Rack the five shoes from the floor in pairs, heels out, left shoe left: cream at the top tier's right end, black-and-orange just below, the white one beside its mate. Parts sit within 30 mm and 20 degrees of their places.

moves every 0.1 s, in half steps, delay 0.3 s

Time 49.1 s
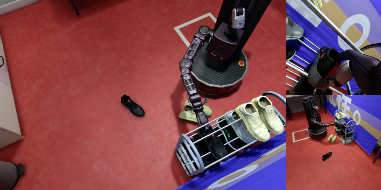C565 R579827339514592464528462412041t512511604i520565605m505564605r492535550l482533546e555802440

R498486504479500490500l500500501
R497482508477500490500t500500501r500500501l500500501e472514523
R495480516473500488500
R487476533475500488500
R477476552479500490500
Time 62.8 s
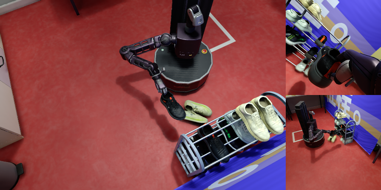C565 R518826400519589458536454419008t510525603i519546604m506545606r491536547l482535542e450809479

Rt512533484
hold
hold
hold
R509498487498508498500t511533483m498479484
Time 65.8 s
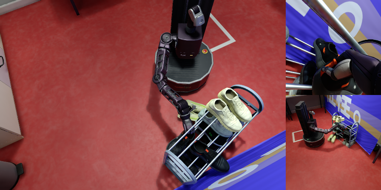C565 R556828328514593465526463411000t534528602i517537602m503525597r491536546l482535542e510811420

R492502497t483516496i501506501m502517507r500499504
R492500497t480493502i503524504m502529509r500498506l501497504
R492500497t478485502i503527502m501529506r500498507l501498507
R492500497498502502500t476482502i503527501r500498507
R490502497t474484501i501524500m500513501r500499507
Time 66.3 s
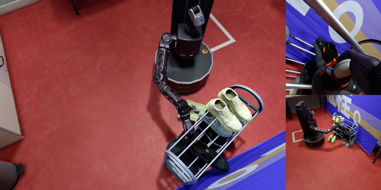C565 R556828328513593466526464411000t535528602i518538603m504532599r491536547l481535543e510810420

R490502497496500500500t472486500i502524499r500499507
R490502499490498497500t475494498i501513499r500500502
R488496501484498495500t473495499m500502500
R488494501481498494500t477497500i502508502m500498500
R486490501479498494500t486512500i501498502m500493498r500500498l500500499
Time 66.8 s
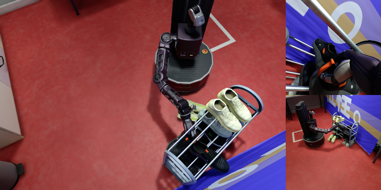C565 R556827328512593465525462411038t527512603i519561604m505564605r492533556l482533550e511810420

R486486503477498492500t491526496i500489500m500487496l500500498
R487478507473498492500t493536491i500482497m499484494r500500497l501500498
R483472516469498491500t492529494i500488498m500492497l501500498e460532522
R479466532471498491500t489495501i501509501m500512503r500500501l500500502e450532527
R473462553475498492500t487493501i502511502l500500502
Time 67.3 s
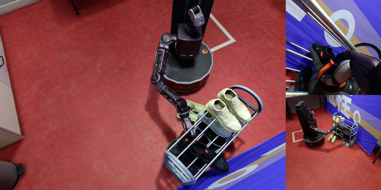C565 R556826328519586453522449417037t524511604i519562605m505558604r492534555l482533549e506816422

R468480571t485494501i502509501m500511504
R463500584496500502500t490498500m500504501
R463532584503504512500t497501500i500498500
R470568571506506522500t501502500
R479600558507508530500t503502500i500497500
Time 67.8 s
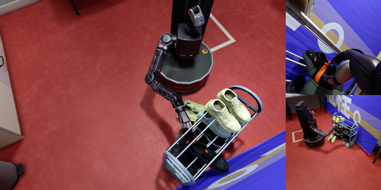C565 R551819336524574438518433428039t514513605i520566606m505563605r492533555l482533550e494824429

R484616548507510532500e485544535
R486620543507510534500
R488618541507510534500
R490618541507510534500
R490616541505510534500
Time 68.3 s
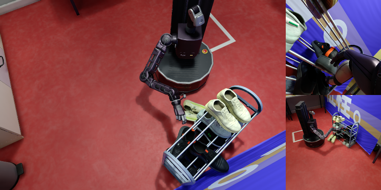C565 R544835351508579439525439425037t512515605i520564606m505564605r492534555l482533550e485833438

R489614539505510532500e511542529
R489610537505510530500
R491592531504508526500
R494570525504506520500
R493544517503504514500
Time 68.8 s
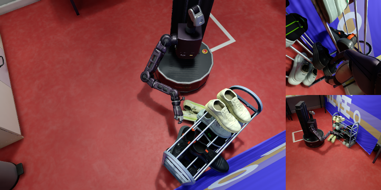C565 R540863361482580443534450420037t512515605i520564605m505564605r492534555l482533550e487844446

R499522508
R500506502
hold
hold
hold
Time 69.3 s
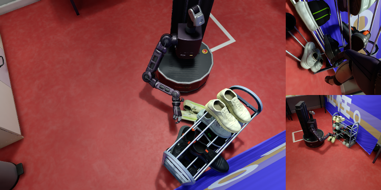C565 R538878366468578446537458417037t512515605i520564605m505564605r492534555l482533550e489850450

Rt500495501i500507500m500503500r500500501
Rt500480500i499523497m500515499r500500510l500499504
Rt500465493i498536490m499530495r498520535l499505524
Rt500462486i497534488m498536490r495555539l495534538
Rt499472486i498523489m498531488r496571523l490566522
Rt500485488i499513491r500560500l492568496
Rm500510494l495541485
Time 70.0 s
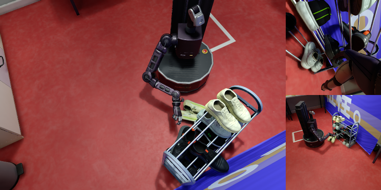C565 R538879366468578446537458417081t512490603i519591601m505585603r491539579l483532564e489850450

Rr502512493l501512490
R502496500498500500500m500502498l501505494
R510478499492500499500
R520454498484500497500l500503496
R532426495474500496500l500501498
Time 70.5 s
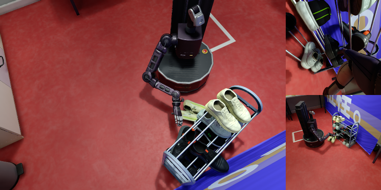C565 R538878366468578446537458417081t513469589i518609590m503610592r490609589l474601575e489850450

R542408494467500495500e519498484
R548396494461500495500l500501499e524496480
R550390494459500496500e530496475
R550390494459500494500e534498477
R549388492459500494500e538496473
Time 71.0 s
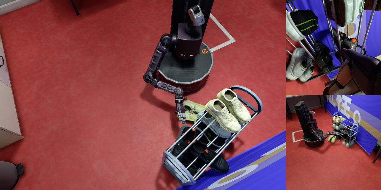C565 R544864365470568433535443426081t513469589i518610589m503611591r490611588l474605570e491850449

R546396480463500495500e541488468
R541408468468500497500e541482464
R532426451476500496500e539476462
R521446442484500497500e533474465
R511466443492500499500e525476470
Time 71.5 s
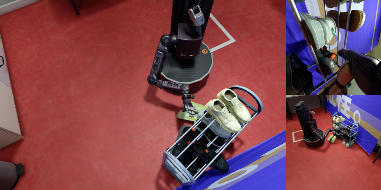C565 R556838361473545415532421447081t513469589i518610589m503611591r490611588l474606569e499849442

R506480455e518480478
R503492472
R503496486
R501498494
hold
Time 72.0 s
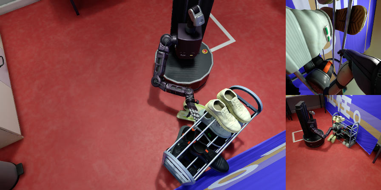C565 R560828349473538411530416455081t513469589i518610589m503611591r490611588l474606569e507843435

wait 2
R498500498
R495502494500498498500
R495502490502498498500
R495502490502498498500
R495502490502498498500
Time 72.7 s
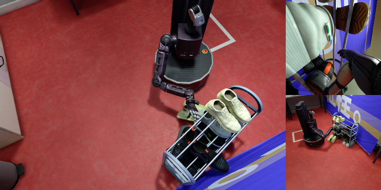C565 R560827348473538411530416455081t513469589i518610589m503611591r490611588l474606569e508842434

R495502490502498496500
R495502488
R495502488502498498500
R495502488
R495500488502500498500
